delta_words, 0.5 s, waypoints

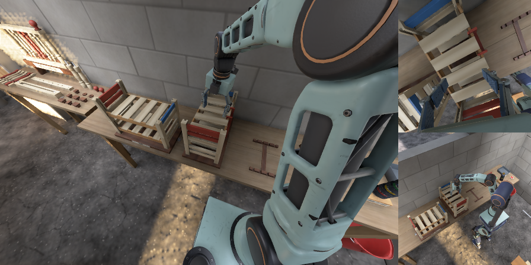R 74 439 477, -4 100 8, 84 7 -53, 98. Base. Camera 715, 0 80 61, 100 0 0

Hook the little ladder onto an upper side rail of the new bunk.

R right 200 down 18 near 22 tipaway 15 cw 20 tipright 16 B500500500
